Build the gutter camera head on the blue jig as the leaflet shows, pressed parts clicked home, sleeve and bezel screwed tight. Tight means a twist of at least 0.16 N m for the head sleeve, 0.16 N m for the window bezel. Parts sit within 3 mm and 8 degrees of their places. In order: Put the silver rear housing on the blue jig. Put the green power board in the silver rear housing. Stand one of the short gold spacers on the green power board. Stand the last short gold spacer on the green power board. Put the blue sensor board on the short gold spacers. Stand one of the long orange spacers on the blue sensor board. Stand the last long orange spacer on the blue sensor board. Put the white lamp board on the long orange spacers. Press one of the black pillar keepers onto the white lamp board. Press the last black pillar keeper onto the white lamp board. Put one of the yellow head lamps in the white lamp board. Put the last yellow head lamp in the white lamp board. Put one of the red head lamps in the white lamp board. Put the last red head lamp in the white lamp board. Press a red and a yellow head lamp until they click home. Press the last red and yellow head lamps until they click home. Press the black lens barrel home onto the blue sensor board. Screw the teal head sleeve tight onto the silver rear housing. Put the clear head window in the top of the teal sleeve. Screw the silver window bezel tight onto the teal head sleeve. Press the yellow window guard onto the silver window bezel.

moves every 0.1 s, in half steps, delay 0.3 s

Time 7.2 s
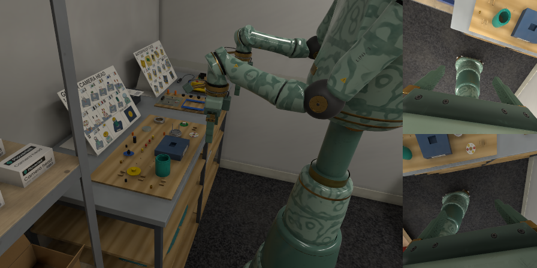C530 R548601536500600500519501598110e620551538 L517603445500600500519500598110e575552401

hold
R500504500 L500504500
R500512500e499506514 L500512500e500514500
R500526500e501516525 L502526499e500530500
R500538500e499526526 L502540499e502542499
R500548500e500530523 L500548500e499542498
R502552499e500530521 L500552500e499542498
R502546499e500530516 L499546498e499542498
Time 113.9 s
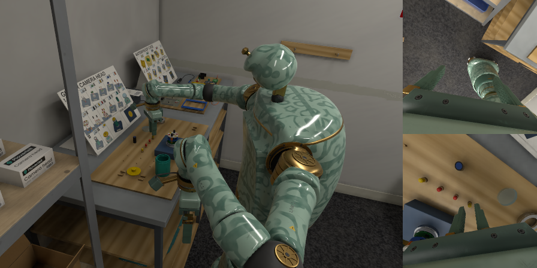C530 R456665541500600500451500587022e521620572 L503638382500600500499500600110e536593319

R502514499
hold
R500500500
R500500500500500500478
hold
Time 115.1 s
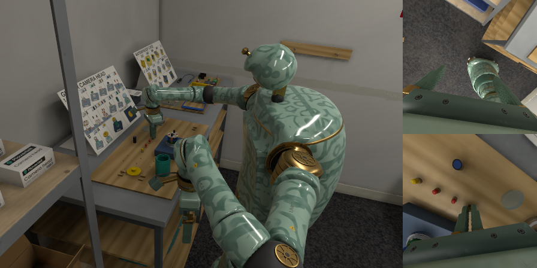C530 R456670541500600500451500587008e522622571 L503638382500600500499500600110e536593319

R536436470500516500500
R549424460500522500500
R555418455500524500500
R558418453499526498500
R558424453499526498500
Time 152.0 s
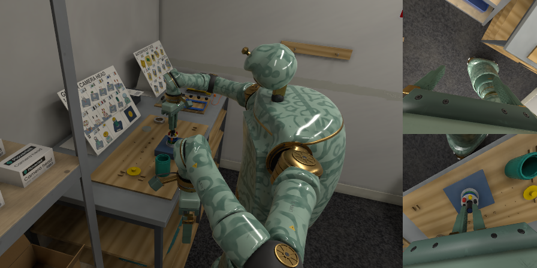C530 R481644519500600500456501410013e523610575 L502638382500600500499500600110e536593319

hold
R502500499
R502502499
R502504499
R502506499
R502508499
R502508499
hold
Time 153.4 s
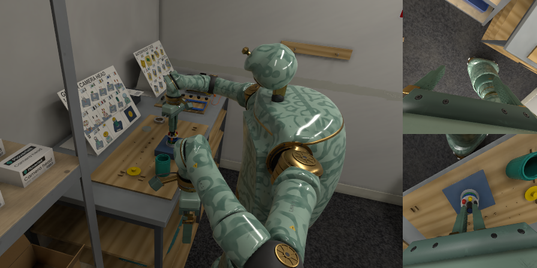C530 R482646519500600500456501410013e523611575 L503638382500600500499500600110e536593319

R503512501
R502514499
R500516500
R500514500
hold
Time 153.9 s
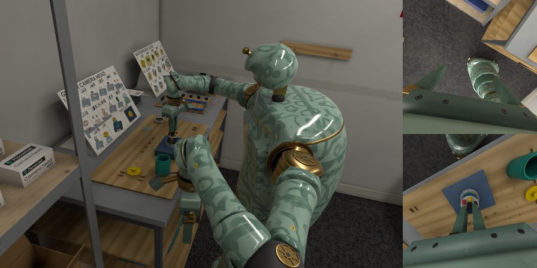C530 R482647519500600500456500410013e523612575 L503638382500600500499500600110e536593319

hold
R500506500
R500500500499500498510
hold
hold
hold
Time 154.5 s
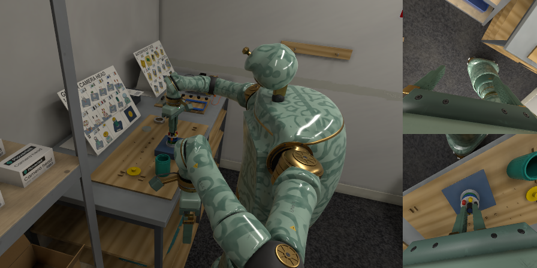C530 R482648519500600501456501410016e523612575 L503638382500600500499500600110e536593319

hold
R500492500
R500486500
R502482499
R503482501
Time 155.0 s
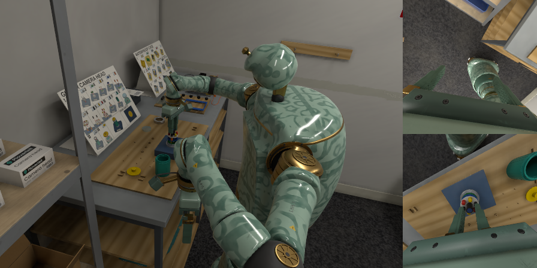C530 R482648519501600500456500410024e523612575 L503638382500600500499500600110e536593319

R501488502
hold
hold
R500500500500500500484
hold
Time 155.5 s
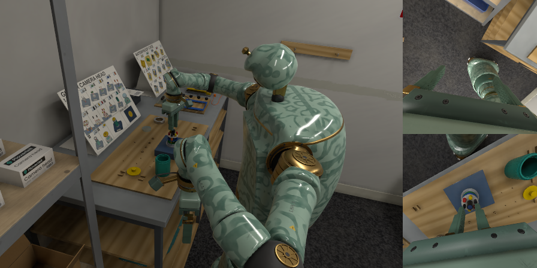C530 R482644519501600500456500410024e523609575 L503638382500600500499500600110e536593319

hold
hold
R502498499
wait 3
R500502500
R500506500
R500508500
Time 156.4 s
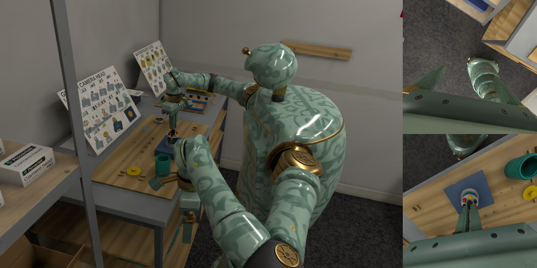C530 R482644519501600500456500410005e523609575 L503638382500600500499500600110e536593319

R502508499
R503510501
R501510502
R501512502
R500516500
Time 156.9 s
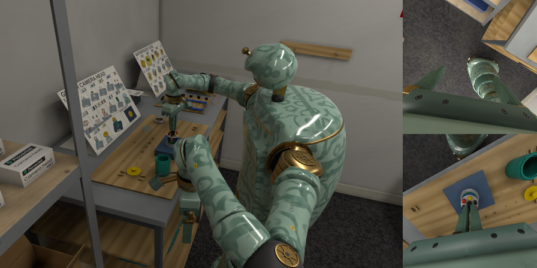C530 R482646519501600500456500410005e523610575 L503638382500600500499500600110e536593319

R500520500
R500524500
R501522502
hold
hold
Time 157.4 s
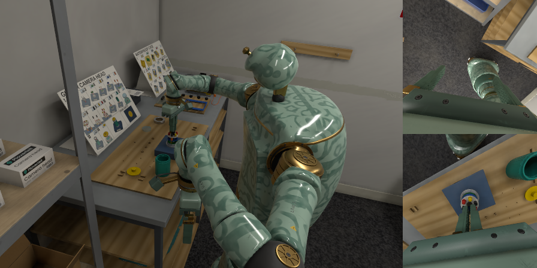C530 R482647519500600500456500410005e523611575 L503638382500600500499500600110e536593319

R500510500
R499498498500498500506
R497476488500490500500
R496456470500480500515
R495470443500464500500
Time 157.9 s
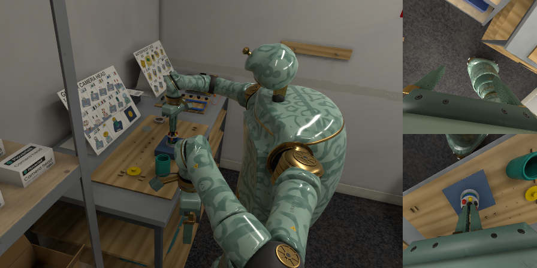C530 R482647519500600500456501410007e523611575 L503638382500600500499500600110e536593319

R491500420500448500516e440504449
R487518410499440498500e438510441
R486518409499440498516e441512435
R486516409498440501500e446520430
R489518409498440501514e451522427
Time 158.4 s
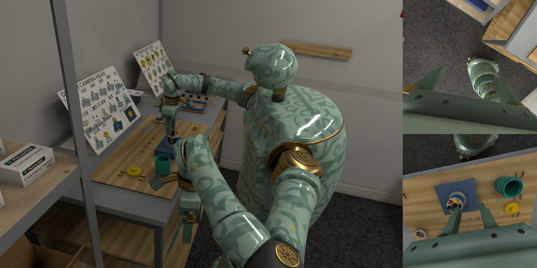C530 R480643506500600501486501401042e514609568 L503638382500600500499500600110e536593319

R489520414498444501500e458520427
R489518425498450501500e467514436
R494524450498468501500e483518459
R499526478498486501500
R500518496498496501500
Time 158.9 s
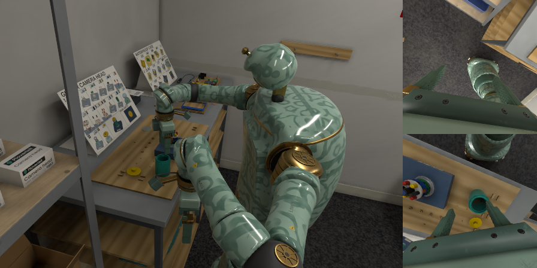C530 R476647482501600501538500408072e499613550 L502638382500600500499500600110e536593319

hold
R500500500500500500500
hold
hold
hold
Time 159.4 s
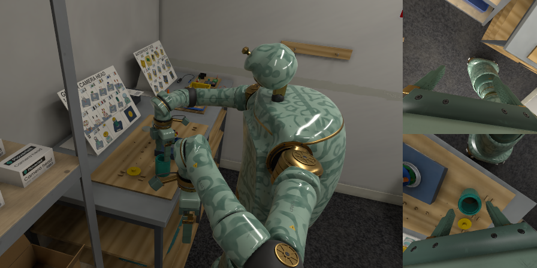C530 R476652478500600500548500412072e497616544 L503638382500600500499500600110e536593319

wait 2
R503508501
R504520502
R504536502
R503544501
R503542501
R501530502
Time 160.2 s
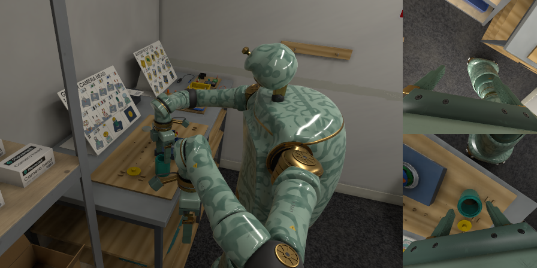C530 R476655478501600500548500412072e498618544 L503638382500600500499500600110e536593319

R500516500
hold
R502500499
R503498501501500502476
hold
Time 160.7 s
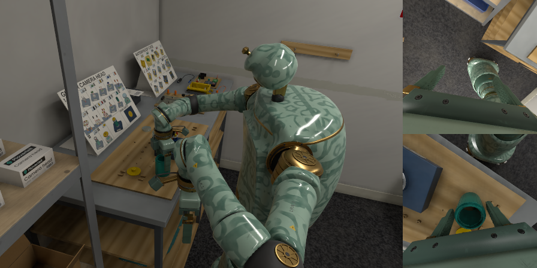C530 R476663478501600500548500412072e500625544 L503638382500600500499500600110e536593319

R500498500
hold
R500500500
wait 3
R500486500
R501468502
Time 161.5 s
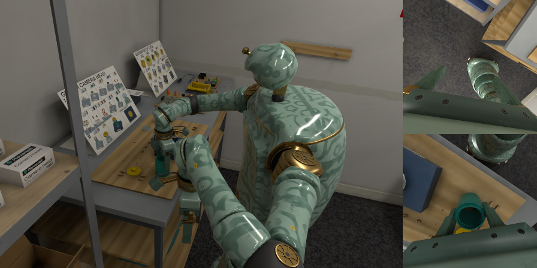C530 R476663478500600501548501412058e500625544 L503638382500600500499500600110e536593319

R502438508500494500500
R504416519499488498500e489440518
R506408538499476498500e500432532
R507414560500464500500e516426551
R511428584500452500500e536430574
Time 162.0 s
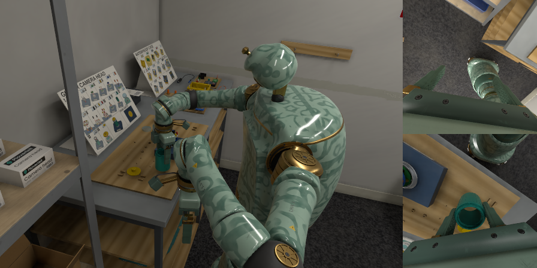C530 R476654479500600501551501414058e499620545 L502638382500600500499500600110e536593319

R515448598501442497500e551446581
R515462607501436497500e563464581
R514470608502436499500e569472576
R515492602502440499500e571492567
R513514587501448497500e566514554
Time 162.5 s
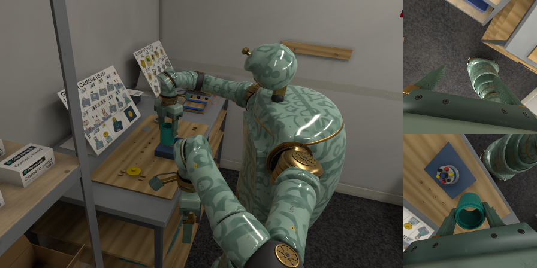C530 R479635498500600500581500441058e505603560 L503638382500600500499500600110e536593319

R509532555501468497500e544526532
R504538523500486500500
R502524503
R500508500
hold
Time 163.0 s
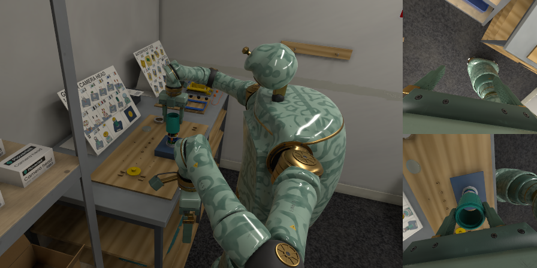C530 R482637519501600500598499480058e521603575 L503638382500600500499500600110e536593319

hold
hold
R502498499
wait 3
R503506501
R504516502
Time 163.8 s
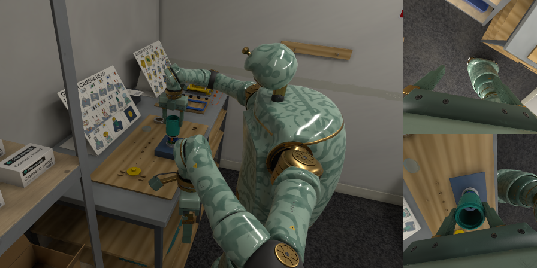C530 R482640519500600500598500481058e522605576 L503638382500600500499500600110e536593319

R504532502
R502542503
R501540502
R500528500
R502514499
hold
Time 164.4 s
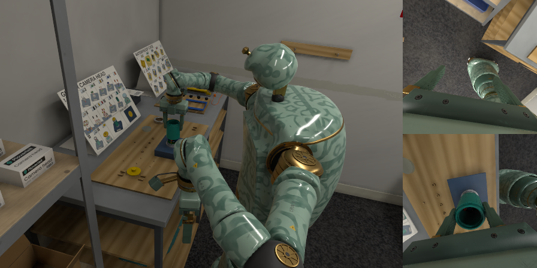C530 R482646520501600500598499481058e524609576 L503638382500600500499500600110e536593319

hold
hold
R500502500
R500504500
R502506499
R503506501
